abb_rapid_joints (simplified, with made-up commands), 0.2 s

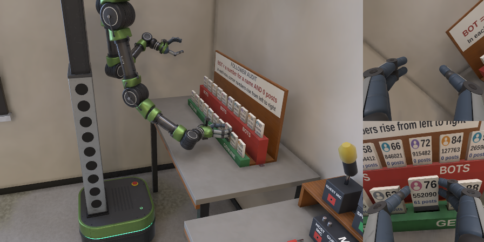R joints 42 5 60 93 -82 -25, 579 -395 101, 100 -1 -1, -1 -100 0, 53, tips 0 -34 145, 12 36 147, -12 36 147. L joints 40 -5 125 60 -90 -8, 548 359 376, 99 -9 6, -2 -67 -74, 65, tips 0 42 145, 12 -41 147, -12 -41 147. Torso joints 712. Base. Camera -63 -1709 824, 26 87 -43, 96 -28 1
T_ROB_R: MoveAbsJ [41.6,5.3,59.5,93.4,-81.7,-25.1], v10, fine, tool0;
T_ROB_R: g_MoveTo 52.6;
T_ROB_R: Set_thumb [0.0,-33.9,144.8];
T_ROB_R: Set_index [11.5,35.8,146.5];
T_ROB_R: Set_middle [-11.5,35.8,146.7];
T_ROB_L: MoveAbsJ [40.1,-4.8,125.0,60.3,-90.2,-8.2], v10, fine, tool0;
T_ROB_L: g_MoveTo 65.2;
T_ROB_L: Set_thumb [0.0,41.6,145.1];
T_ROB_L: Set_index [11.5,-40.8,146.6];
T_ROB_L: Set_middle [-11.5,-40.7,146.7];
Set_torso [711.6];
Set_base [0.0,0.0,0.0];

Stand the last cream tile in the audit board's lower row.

T_ROB_R: MoveAbsJ [41.4,6.7,55.0,93.9,-81.6,-28.2], v100, fine, tool0;
T_ROB_R: g_MoveTo 37.4;
T_ROB_R: Set_thumb [0.0,-19.3,141.8];
T_ROB_R: Set_index [11.5,22.9,144.5];
T_ROB_R: Set_middle [-11.5,22.3,144.5];
T_ROB_L: g_MoveTo 66.1;
T_ROB_L: Set_thumb [0.0,41.1,145.1];
T_ROB_L: Set_index [11.5,-41.5,146.6];
T_ROB_L: Set_middle [-11.5,-41.4,146.7];
Set_base [0.0,-0.1,0.0];
